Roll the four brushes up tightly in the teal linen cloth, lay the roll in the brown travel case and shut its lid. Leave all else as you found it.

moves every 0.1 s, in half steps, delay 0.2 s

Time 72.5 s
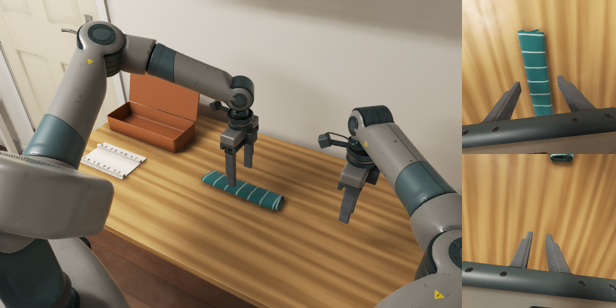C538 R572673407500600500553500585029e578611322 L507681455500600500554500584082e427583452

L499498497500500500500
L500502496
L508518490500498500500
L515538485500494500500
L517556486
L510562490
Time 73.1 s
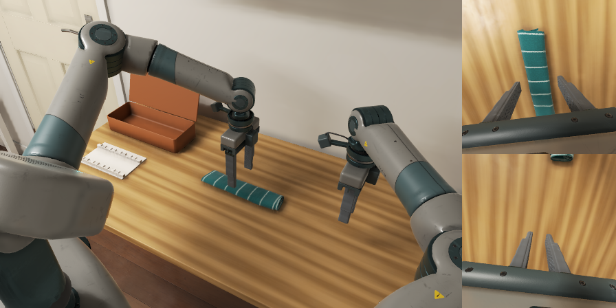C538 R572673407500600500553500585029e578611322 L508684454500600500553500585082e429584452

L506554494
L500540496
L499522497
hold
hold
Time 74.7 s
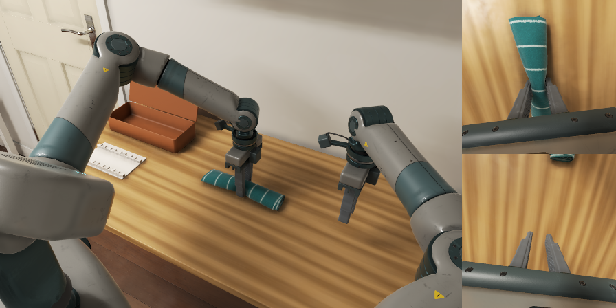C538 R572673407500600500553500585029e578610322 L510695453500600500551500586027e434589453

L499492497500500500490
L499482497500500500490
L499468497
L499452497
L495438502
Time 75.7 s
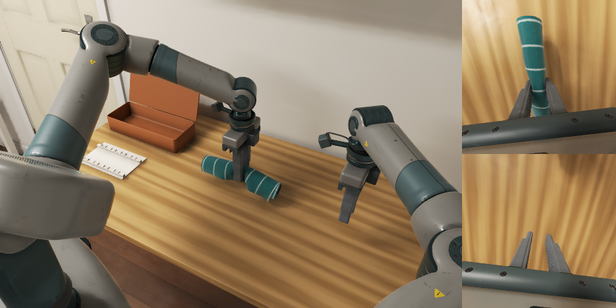C538 R572673407500600500553500585029e578610322 L507677456501600501551499586027e426581451

L442424557503498499500
L432442566505498498500
L426462573505498498500e428514506
L424478577506500497500e427524508
L420490579506500497500e432530508
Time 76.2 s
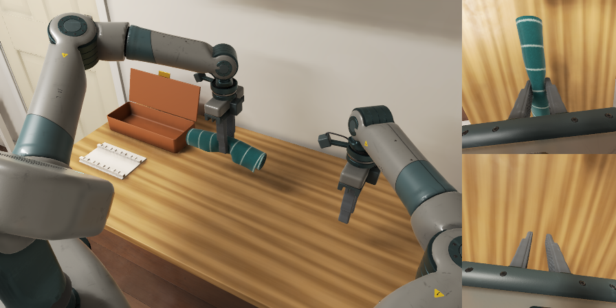C538 R572673407500600500553500585029e578610322 L495662469502600503551496586027e411579451

L420496579508500498500e435530506
L420496579507498499500
L420496579505498498500
L420496579505498498500
L418498578506500497500
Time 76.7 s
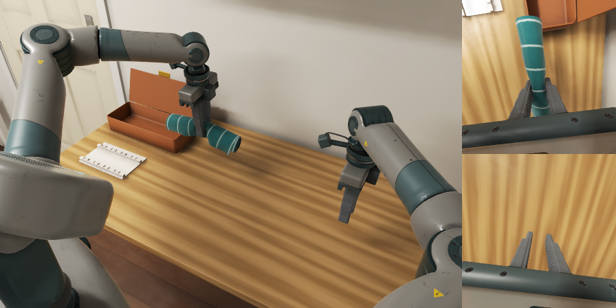C538 R572673407500600500553500585029e578610322 L477661487505600507550491586027e395585452

L420496579508500498500
L420496579508500498500
L420496579505498498500
L420496579506498497500
L420496579506498497500
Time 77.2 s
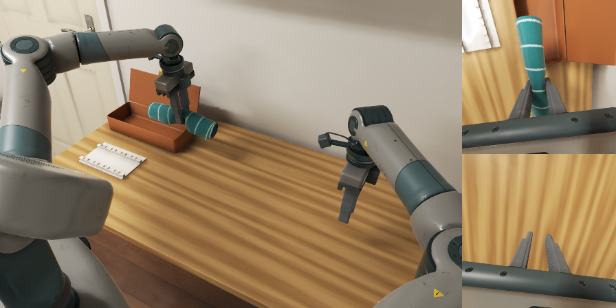C538 R572673407500600500553500585029e578610322 L460662504507599511550487586027e383591451

L420496579508500498500
L421496578507500499500e483526502
L426496573505498498500
L431496567505498498500
L440496560
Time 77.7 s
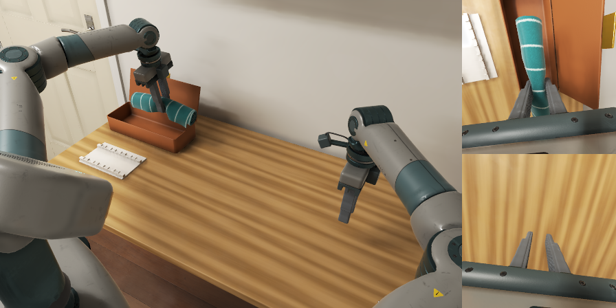C538 R572673407500600500553500585029e578610322 L443662522509598515549483586027e377597451

L450496550505500498500
L458496539
L470496525
L484496512503500499500
hold
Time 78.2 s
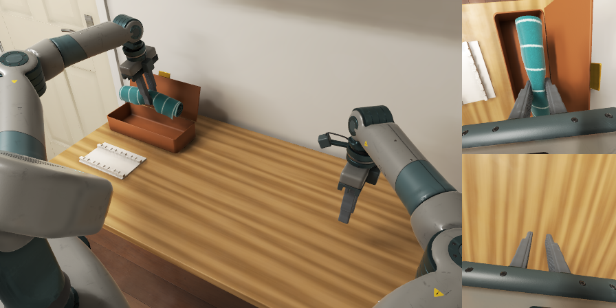C538 R572673407500600500553500585029e578610322 L432662533510598517548480585027e376599451

hold
hold
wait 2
L503520499
L505546503
L505572507
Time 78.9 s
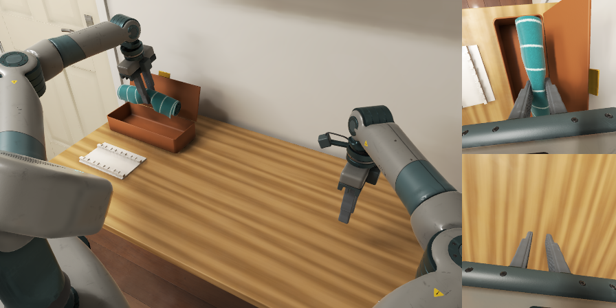C538 R572673407500600500553500585029e578610322 L431662534511598518548479585027e376599451

L507582508
L505580507
L504574505
L501558498e515508506
L498546492
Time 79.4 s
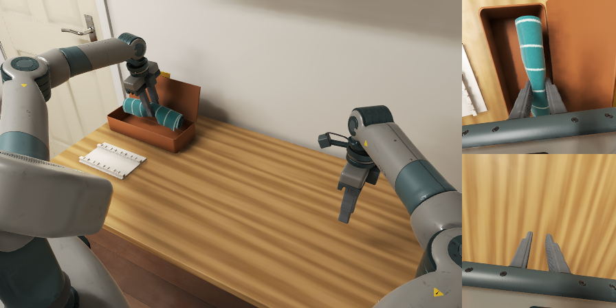C538 R572673407500600500553500585029e578610322 L433680536510598518548479585027e378604453

L493534485
L490530481
L489524478
L489518478
L492510482499500502500
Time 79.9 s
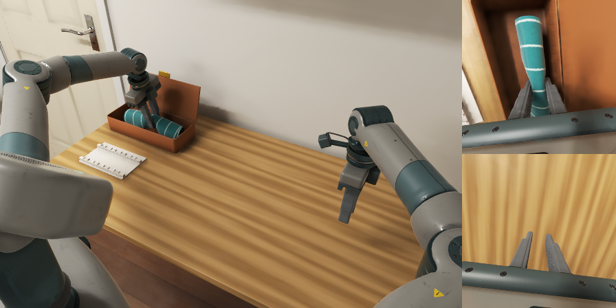C538 R572673407500600500553500585029e578610322 L432688534511598518548479585027e377605453

L493508487496500503510
L497504494493500505503
L498506495489500508539
L498506495486500508500
L498506492484500509500
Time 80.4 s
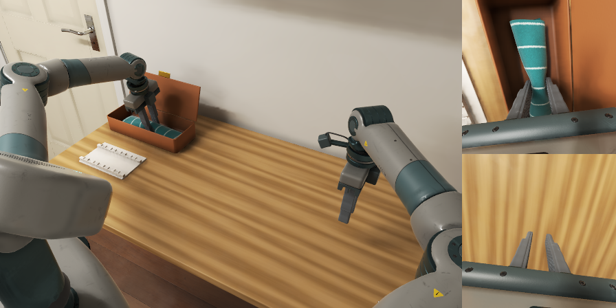C538 R572673407500600500553500585029e578610322 L430692532508599514548483586037e378606453

L497504494
hold
hold
hold
L500496496500500500460
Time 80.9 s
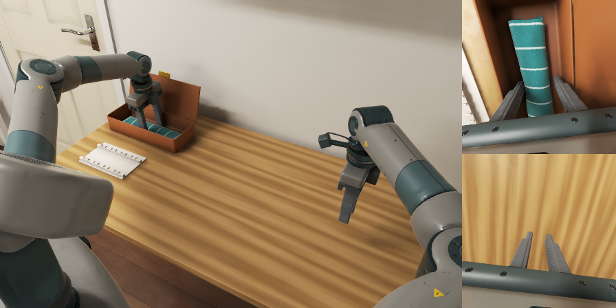C538 R572673407500600500553500585029e578610322 L430693531504600507549492587068e384605455

hold
hold
L499498497
hold
hold
L499496497500500500520
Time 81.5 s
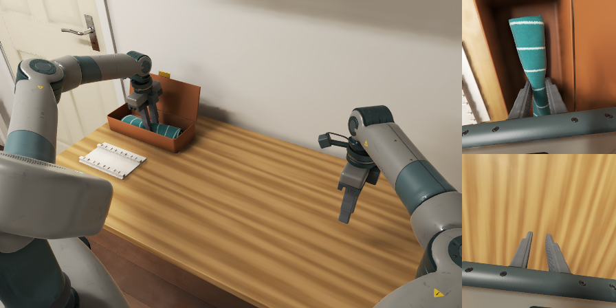C538 R572673407500600500553500585029e578610322 L430693531504600507549492587028e384605455

hold
hold
hold
L500482496503500499497
L497456494505500498500e488482493
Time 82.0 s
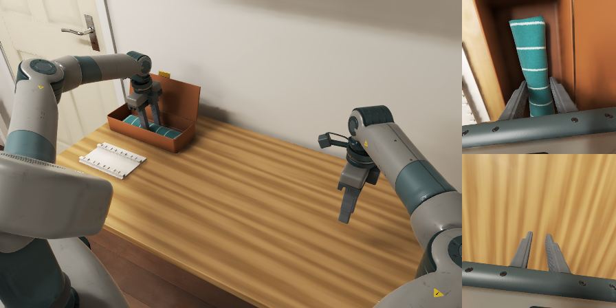C538 R572673407500600500553500585029e578610322 L430693531504600507549492587048e384605455

L496422491506500497500
L494396490510500494500
L498380492510500494500
L502374501510500494500
L506372510509500496500
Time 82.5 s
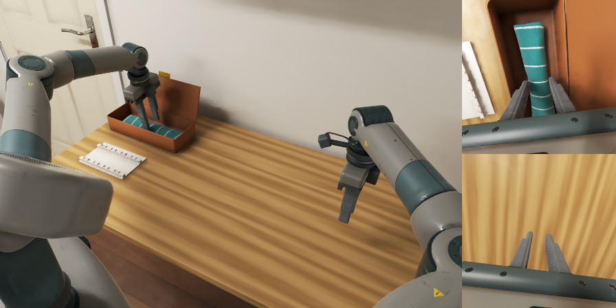C538 R572673407500600500553500585029e578610322 L429680530507599511549487586045e377600452

L511372517509500496500
L516376525509500496500
L522380535510500494500
L535400553515500493496
L546432575523500487500
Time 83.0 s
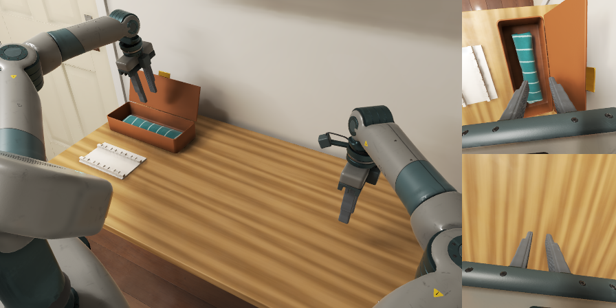C538 R572673407500600500553500585029e578610322 L431653534511598518548479585045e379591450

L551464585527500485500
L546486582527500485500
L535496560522500489500
L518498533
L506498510
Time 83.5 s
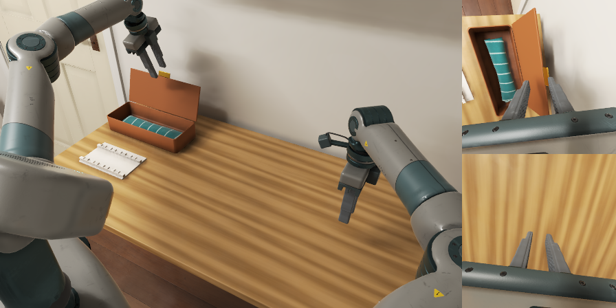C538 R572673407500600500553500585029e578610322 L441642551519592533546462580041e390589452

hold
hold
hold
L499518497
L499538497
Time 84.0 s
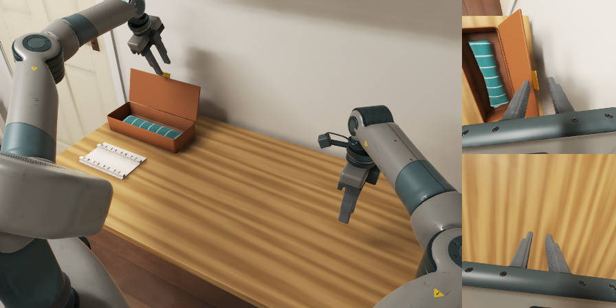C538 R572673407500600500553500585029e578610322 L442642554521591537545458579041e390589452

L499554497
L498550495500500500494
L492530482501500498500
L482506465504500497488
L472492451505500496500
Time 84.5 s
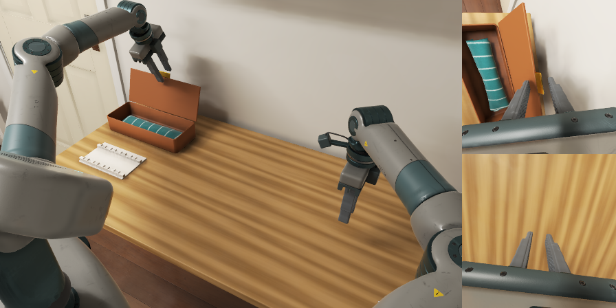C538 R572673407500600500553500585029e578610322 L442651554521591537545458579035e387593453

L465492440506500497496
L460498435508500493500
L460502432513500493497
L460512431514500492500
L463518430516502491500
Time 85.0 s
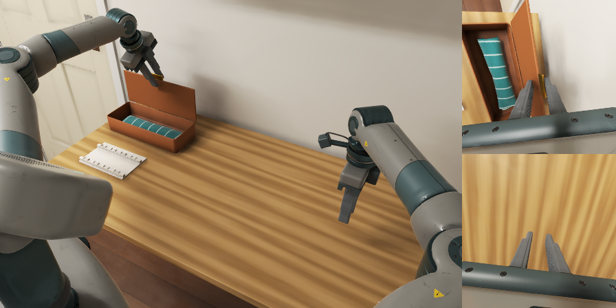C538 R572673407500600500553500585029e578610322 L436651543523588542543452576023e365600446

L466528433517502489500
L467534439521502486497e441690461
L469542444524500486500e460694453
L469548449524500486500
L471554452524498486500
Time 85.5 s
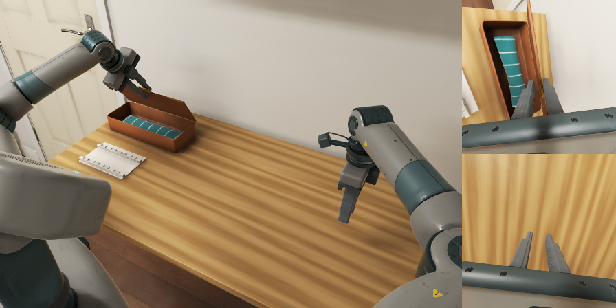C538 R572673407500600500553500585029e578610322 L429657529531579553539438568020e348637438

L475558459523500487500
L479560463522500489500
L482558470519500490503
L486554476515500493500
L489548483511500492500
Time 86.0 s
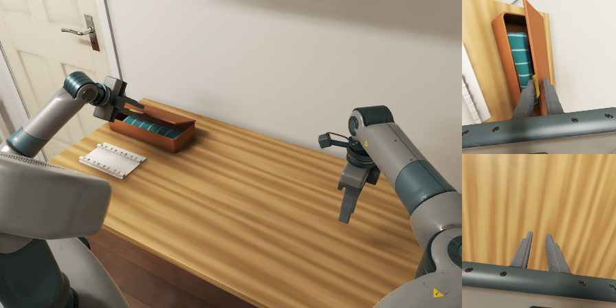C538 R572673407500600500553500585029e578610322 L424669520538565566532424556020e345669422

L493538487507500495500
L495528488506500497516
L489516478
L479504463500500500500
L470486447491500504500
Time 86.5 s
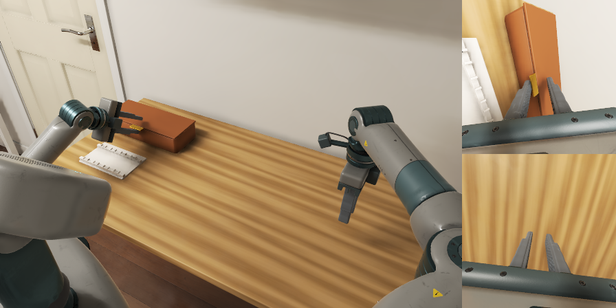C538 R572673407500600500553500585029e578610322 L422679517541558571529418550039e344680413

L464468437481500510500
L467450436473500515500
L472438446469500519500
L480436462470500518500
L488442473473500517500
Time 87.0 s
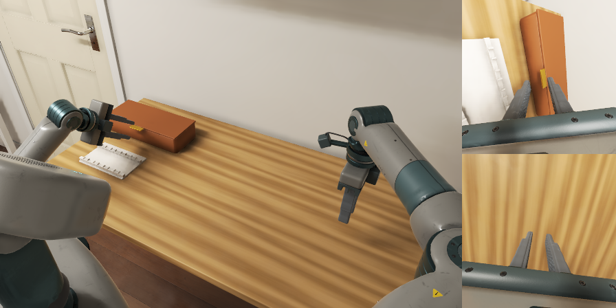C538 R572673407500600500553500585029e578610322 L415674506537567564533426558039e339673414

L493462485
L498478492
hold
hold
hold
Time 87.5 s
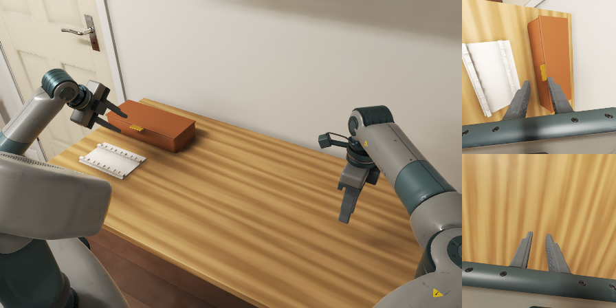C538 R572673407500600500553500585029e578610322 L413665502531578554539438568039e340662421

hold
hold
hold
hold
hold
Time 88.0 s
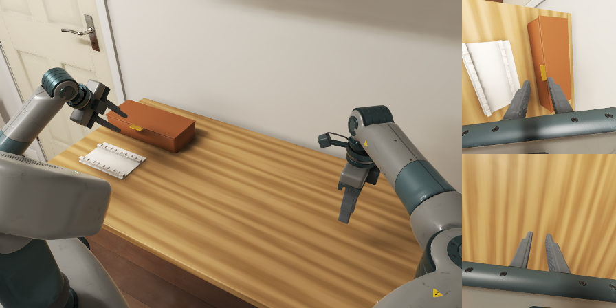C538 R572673407500600500553500585029e578610322 L413665502531578554539438568039e340662421

hold
hold
hold
hold
hold
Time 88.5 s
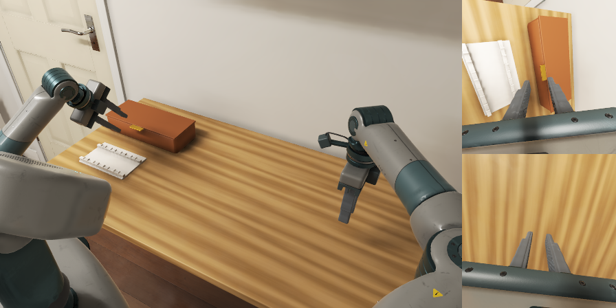C538 R572673407500600500553500585029e578610322 L413665502531578554539438568039e340662421

done
